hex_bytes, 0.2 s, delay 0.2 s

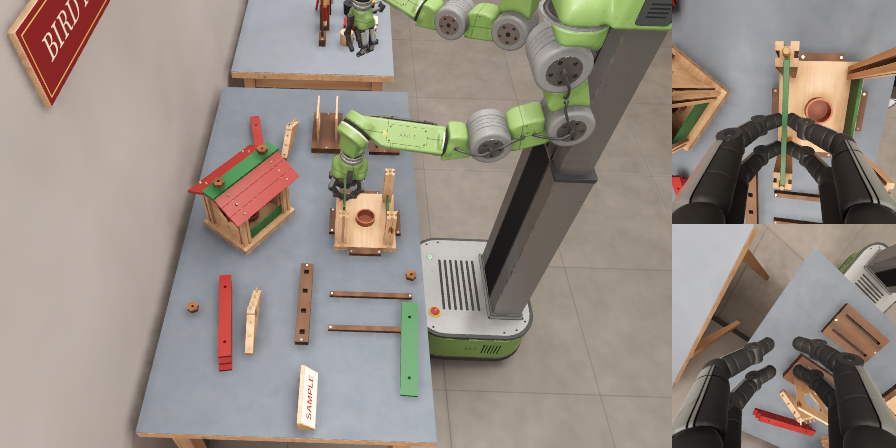R 92 1045 1581, 0 100 0, 59 0 -80, 19, tips 18 -18 146, 18 18 146, -18 18 146, -18 -18 146. L 38 1102 998, -9 99 14, 100 9 -2, 0, tips 19 8 145, 18 -7 146, -18 -8 146, -18 8 146. Base. Camera 1254, 1 78 62, 100 -1 0

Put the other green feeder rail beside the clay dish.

800800800800800800D878008008008008008008008008008008008007C680F9937D97FE7FFFFF7F3803803800800800800800800800800800800800800
